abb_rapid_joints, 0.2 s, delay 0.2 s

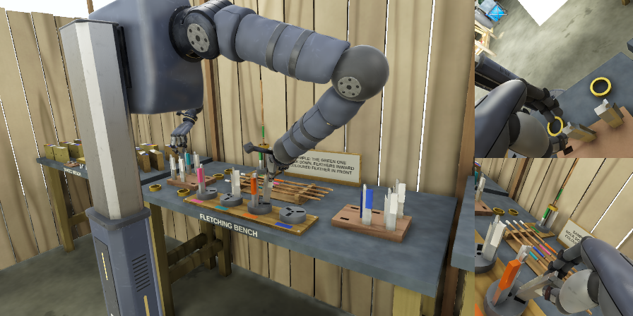R joints 25 70 -86 121 -63 -21 123, 344 -160 913, 21 40 -89, 77 50 40, 6, tips 15 37 124, 23 58 125, 6 57 125, -10 43 56, -22 41 51. L joints 75 59 -107 86 103 -92 -152, 384 395 935, 0 0 -100, 100 7 0, 22, tips 15 -28 124, 24 -65 125, 7 -65 125, -10 -41 66, -22 -39 60. Torso joints 842. Base. Camera -421 -744 1221, 70 67 -24, 68 -73 -6
T_ROB_R: MoveAbsJ [24.8,70.3,-86.0,121.2,-63.1,-20.7,123.0], vmax, fine, tool0;
T_ROB_R: g_MoveTo 5.8;
T_ROB_R: Set_thumb [15.3,36.5,123.6];
T_ROB_R: Set_index [22.6,57.5,124.9];
T_ROB_R: Set_middle [6.3,57.2,124.8];
T_ROB_R: Set_ring [-10.2,43.0,56.2];
T_ROB_R: Set_little [-21.7,41.5,50.8];
T_ROB_L: MoveAbsJ [74.8,59.4,-106.9,85.5,102.8,-91.8,-152.1], vmax, fine, tool0;
T_ROB_L: g_MoveTo 22.4;
T_ROB_L: Set_thumb [15.0,-27.8,124.2];
T_ROB_L: Set_index [24.1,-65.4,125.1];
T_ROB_L: Set_middle [6.8,-65.0,124.9];
T_ROB_L: Set_ring [-10.1,-40.7,65.6];
T_ROB_L: Set_little [-21.7,-38.8,59.5];
Set_torso [842.4];
Set_base [0.0,0.0,0.0];

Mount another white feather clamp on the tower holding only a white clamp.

T_ROB_R: MoveAbsJ [23.7,70.1,-85.0,120.7,-66.5,-20.5,125.7], vmax, fine, tool0;
T_ROB_R: g_MoveTo 0.0;
T_ROB_R: Set_thumb [18.2,59.3,113.8];
T_ROB_R: Set_index [21.6,45.8,120.1];
T_ROB_R: Set_middle [5.5,45.7,119.3];
T_ROB_R: Set_ring [-10.6,42.4,55.8];
T_ROB_R: Set_little [-21.3,41.5,50.7];
T_ROB_L: MoveAbsJ [74.4,59.0,-106.9,85.3,102.6,-91.4,-151.9], vmax, fine, tool0;
T_ROB_L: g_MoveTo 22.6;
T_ROB_L: Set_thumb [14.9,-27.7,124.2];
T_ROB_L: Set_middle [6.8,-65.0,124.8];
T_ROB_L: Set_little [-21.4,-38.7,59.6];
